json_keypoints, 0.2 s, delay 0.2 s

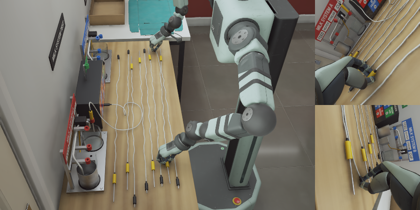R 340 -445 13, 15 -31 -94, 92 40 1, 0, tips 13 29 104, 13 47 106, 6 37 55, -9 32 49. L 338 331 12, -1 1 -100, -100 1 1, 8, tips 13 -31 103, 19 -51 104, 4 -50 104, -9 -37 47. Base. Camera 437 1113 1039, -6 -73 -68, -100 7 1
{"right": {"points": [322.8, -408.6, 125.7, 331.3, -449.5, 12.7, 349.7, -441.4, 13.0], "thumb": [12.6, 29.1, 104.3], "index": [13.4, 47.1, 105.6], "middle": [5.5, 36.6, 55.1], "ring": [-8.5, 32.1, 48.9]}, "left": {"points": [338.7, 329.3, 131.9, 323.8, 331.1, 12.1, 351.3, 330.8, 11.8], "thumb": [12.8, -30.6, 103.3], "index": [19.4, -51.1, 104.5], "middle": [4.3, -50.5, 103.9], "ring": [-8.8, -36.5, 46.6]}, "base": [0.0, 0.0, 0.000]}

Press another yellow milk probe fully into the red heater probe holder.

{"right": {"points": [329.9, -403.5, 164.3, 339.8, -444.0, 51.3, 357.7, -435.1, 51.5], "thumb": [15.4, 49.5, 96.0], "index": [17.4, 26.9, 96.4], "middle": [5.5, 36.5, 55.3], "ring": [-8.5, 32.0, 48.8]}, "left": {"points": [345.3, 331.4, 178.6, 339.0, 325.1, 58.5, 358.9, 325.6, 59.1], "thumb": [13.8, -46.6, 97.3], "index": [18.4, -42.1, 101.5], "middle": [4.8, -43.1, 100.5], "ring": [-8.8, -36.6, 46.5]}}
